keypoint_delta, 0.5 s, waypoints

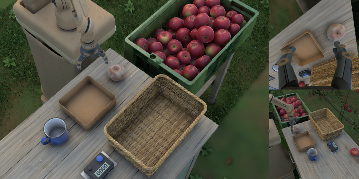R -164 1126 826, 1 100 0, 94 -1 35, 97, tips 0 -56 123, 10 56 124, -10 56 124. Camera 1436, 1 85 53, 100 -1 0

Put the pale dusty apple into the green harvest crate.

R572545530504500557496501446t500507501i500494500m500494500
